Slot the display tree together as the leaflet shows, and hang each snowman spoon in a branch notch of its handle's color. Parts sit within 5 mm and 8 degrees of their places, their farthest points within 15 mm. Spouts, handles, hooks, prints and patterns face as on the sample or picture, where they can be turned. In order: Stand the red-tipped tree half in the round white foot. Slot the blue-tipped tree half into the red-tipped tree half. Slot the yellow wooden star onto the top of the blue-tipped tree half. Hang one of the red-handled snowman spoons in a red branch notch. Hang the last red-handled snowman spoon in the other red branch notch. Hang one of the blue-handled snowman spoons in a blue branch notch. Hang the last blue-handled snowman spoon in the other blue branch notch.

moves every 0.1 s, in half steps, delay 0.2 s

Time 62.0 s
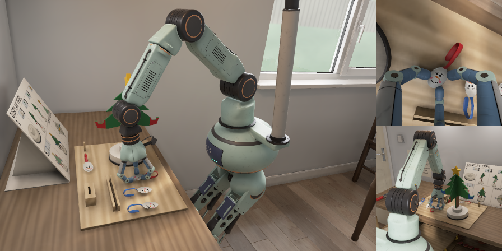C522 R469641464517599502522499402034t500474633i521512633m479512633e499510496

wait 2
R500500500
R500496500
R500484500
R497470499
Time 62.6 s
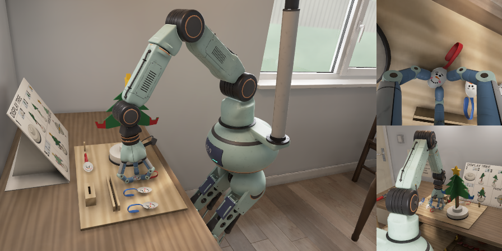C522 R469641464517599503521499402033t500474632i520512632m479512633e499510496

R487460492503506501500t500504498i496497497m506496496
R474454486507514502500
R452450479513522506500
R433450473515528507500
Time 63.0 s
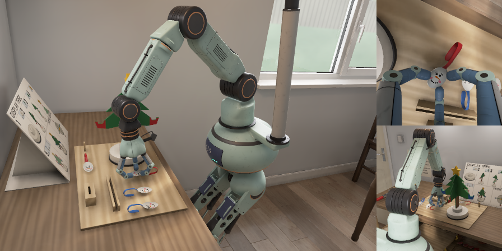C522 R468636463516599503520500402033t500474632i520512632m479512632e501507497

R419454475515528505500
R409456481514522504500
R407456495508512497500
R411456506499502490500
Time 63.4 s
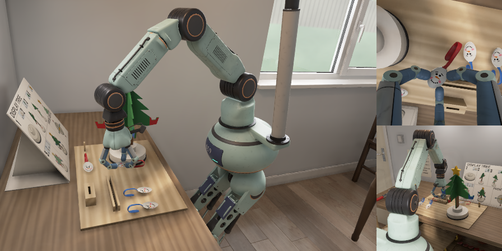C522 R454625458514599510501510401033t500474632i520512632m480512632e500510496

R416456519488492483500
R421458530477488478500
R429458540468490475500
R436458546462494477500
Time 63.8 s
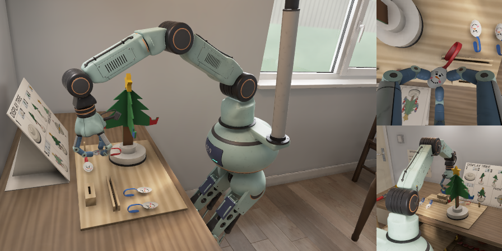C522 R435615459521597510498510401033t500474632i520512632m480512632e490522497

R443460554460504478500
R448462563462516477500
R456466568468530475500
R468470573473542471500
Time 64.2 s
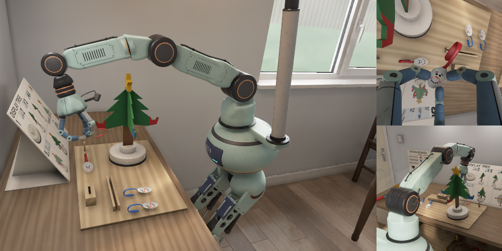C522 R421605468537592486501485401033t500474632i520512632m480512632e478535508

R482480574477548464500t500505498i495497498m505495497
R490490574481550458500
R501502568481548454500
R511512560479546452500
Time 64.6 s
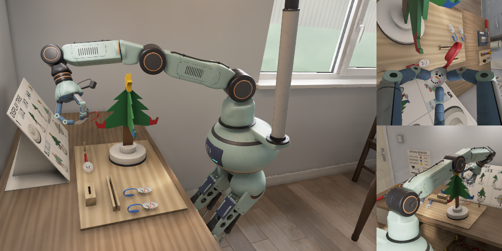C522 R414598483547576456468469411033t500474633i520512632m480512632e470545524

R522522550476542451500
R529530539477540453500
R533536529482538455500
R536536519485534459500
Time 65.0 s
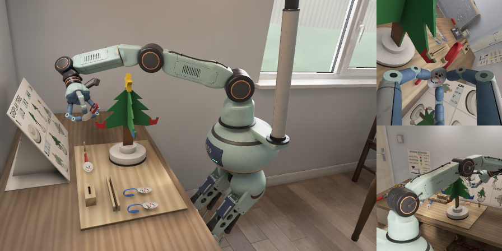C522 R416600495550550429430476433033t500474633i520512632m479512632e469546538

R534530511490528465500
R526522508495522474500
R516512503499512485500
R507506502
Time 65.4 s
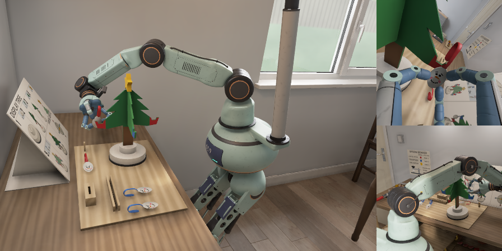C522 R423606499540526412410495457033t500474633i520512632m479512632e470542545

hold
hold
hold
R502504493
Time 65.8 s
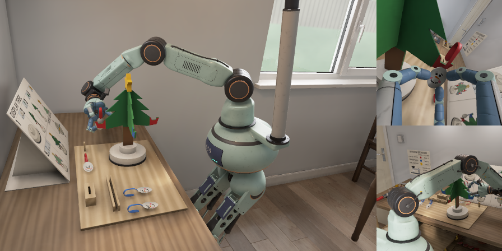C522 R425608500537523410407500462033t500474633i520512632m479512632e471540546

R504508488502498499500
R505514483503498497500
R506520481503498497500
R505528483499498498500
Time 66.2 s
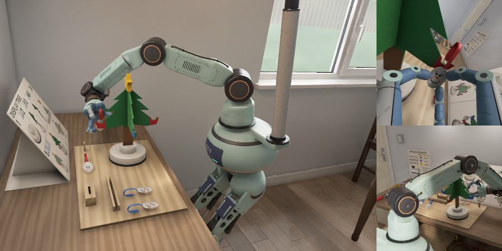C522 R426609498538524411408501461033t500474633i520512632m479512632e470540545

R501534491496498499500
R501532496493500498500
R503526497490500495500
R502520495487500494500
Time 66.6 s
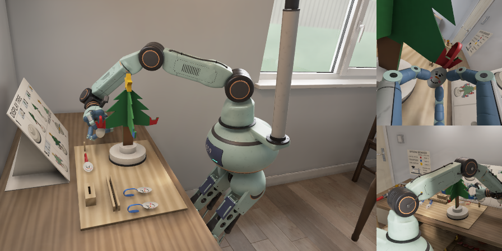C522 R427615495540522411408502460033t500474633i520512632m479512632e469545543

R502516493485500495500
R502516493485502495500
R502514495485502495500
R504512494485500495500
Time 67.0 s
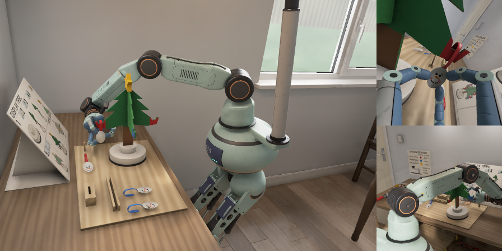C522 R427619494540511409408502460033t500474633i520512632m479512632e468554544

R502510495488500496500
R501508496
R501504497497500499500
hold
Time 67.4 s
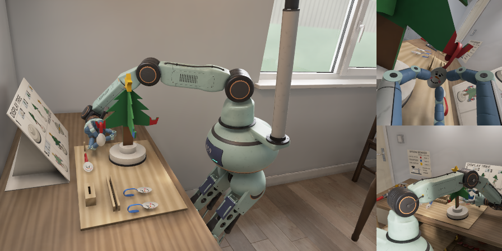C522 R428622493540501408408502460033t500474633i520512632m479512632e467561544

hold
R498500501t500504498i497497498m504496498
R499500503t500501499i499499499m501499499
Rt500499500i501501500m499501500
Rt500497500i503502500m497502500
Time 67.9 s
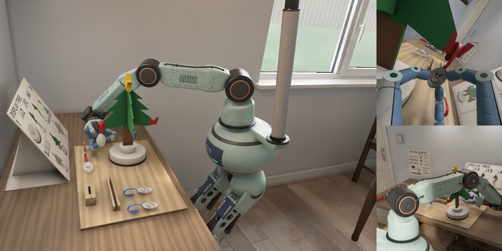C522 R428622492540501408408502460033t500474633i520512632m479512632e467563543

Rt500494501i505503500m495503500
Rt500494501i507504501m493504501
hold
Rt500499500
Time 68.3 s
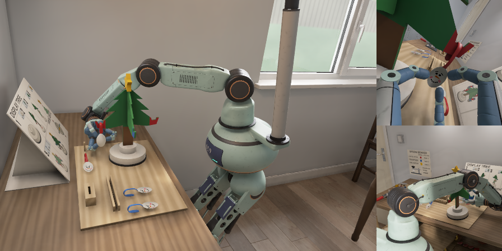C522 R428622493540501408408502460041t500470633i523514632m476514632e467563544

R497500503
R494500508501500497500i501500500
R493496517506500492500
R489490523510502481500
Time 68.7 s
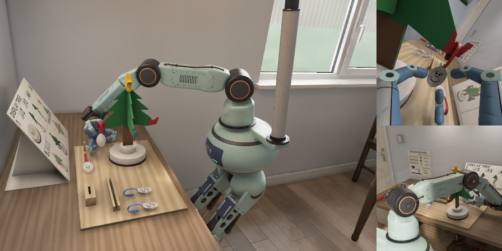C522 R427622494540501408408502460049t500467633i527516633m472516633e467563544

R484480527518504466500
R480472528526504453500
R476466523534506446500
R474462518543510440500
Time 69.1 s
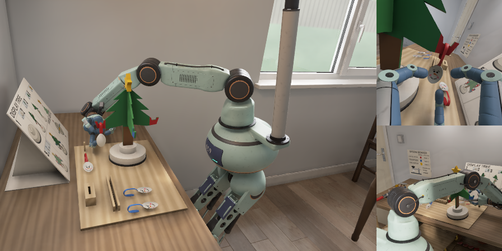C522 R424619498539503408410524463049t500468633i528516633m472516633e467562546

R471460508548514445500
R467458497554514454500
R464460483559514462500
R465464472562516472500
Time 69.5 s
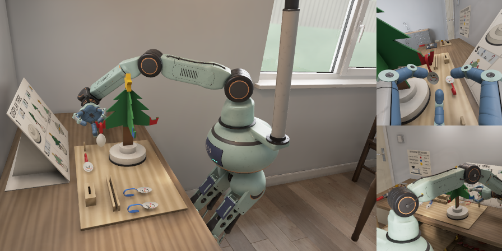C522 R418611501535518408428568485049t500468633i528516633m472516633e468553548

R470468462565516481500
R475472454568514489500
R479476448568514493500
R485480446565516498500
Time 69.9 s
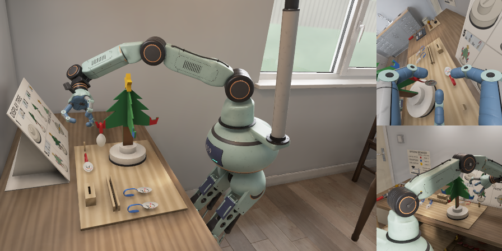C522 R411604495533553422443577528049t500468633i528516633m472516633e471540542

R491484444564520501500
R495488443561526504500
R502496444558532507500
R509502446556536510500
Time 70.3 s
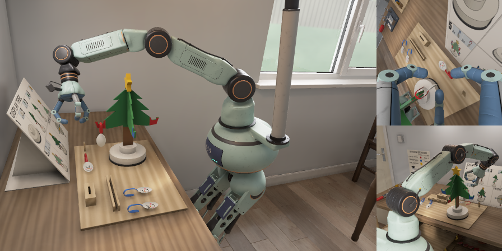C522 R408601484525584452451554569049t500468633i528516633m472516633e475529527

R516514450551540514500
R523528456546544518500
R529548468539544520500
R535568479532542518500
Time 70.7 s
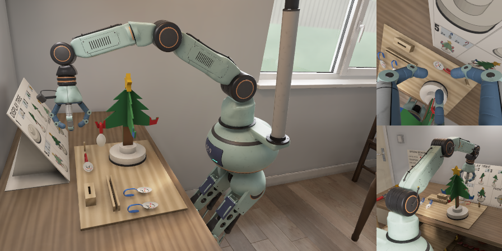C522 R410604474509599485471517594049t500468633i528516633m472516633e483521513

R536584494522536515500
R534594507517530513500
R528586513513520508500
R522568514510514503500
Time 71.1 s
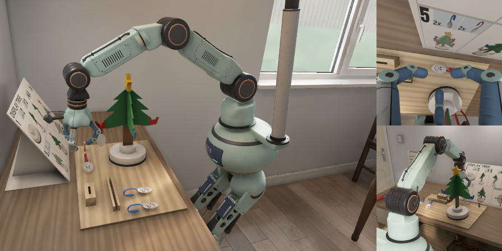C522 R417620471495600507500493600049t500468633i528516633m472516633e489518504

R512544511507508502500
R506524506
R503508501500502500500
R500502500
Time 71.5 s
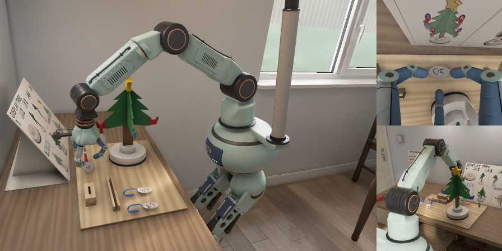C522 R421633474493599514509486599049t500468633i528516633m472516633e488521500

hold
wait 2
R501504502
R501510502502498499500
R499518504
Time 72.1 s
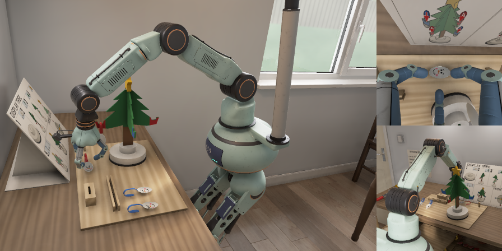C522 R421633474493599514510487599049t500468633i528516633m472516633e488522500

R498524505503498501500
R498526505
R499524504500498500500
R499520503500498500500
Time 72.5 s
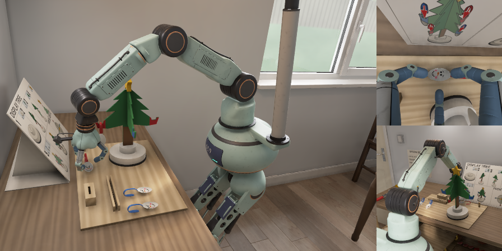C522 R421637475493599515508485599049t500468633i528516633m472516633e487524500

R499514503
R500508500
hold
hold
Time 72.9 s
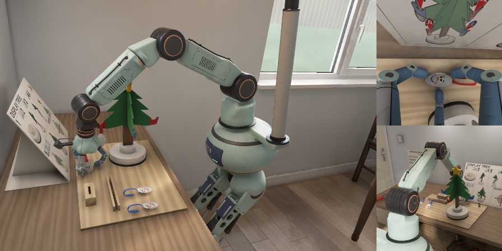C522 R420641475493599516507485599049t500468633i528516633m472516633e486526499

Rt500505499i496498499m504497499
hold
hold
Rt500501500i496497500m504498500
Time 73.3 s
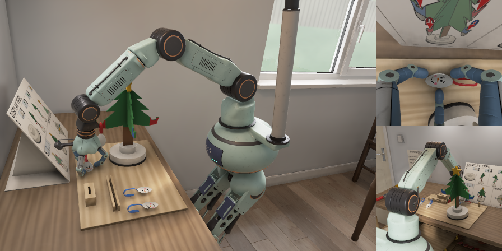C522 R421642475493599516507485599045t500470633i527515633m473515633e486527499

Rt500507500i496498500m504498500
Ri496498500m504498500
Rt500505500i496498500m504498500
Rt500499499i499499499m502498499
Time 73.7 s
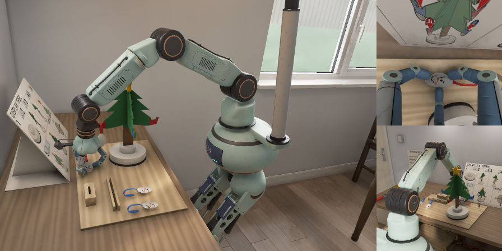C522 R421642475493599515507485599035t500475633i522513632m477513632e486527499

Rt500501498i496498498m505496497
Rt500502497
hold
Ri495499498m506497496
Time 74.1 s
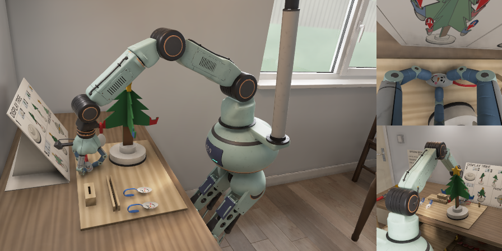C522 R421642475493599516507485599034t500475633i521512632m477513633e486527499

Rt500504498i494498498m507496496
hold
hold
R500498500
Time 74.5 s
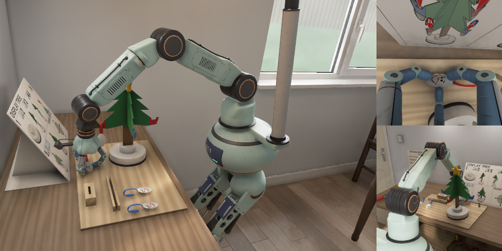C522 R421642475493598516507485599034t500475632i521512632m477513633e486527499

R500494500
R500482500
R500470500
R502450493501494504500
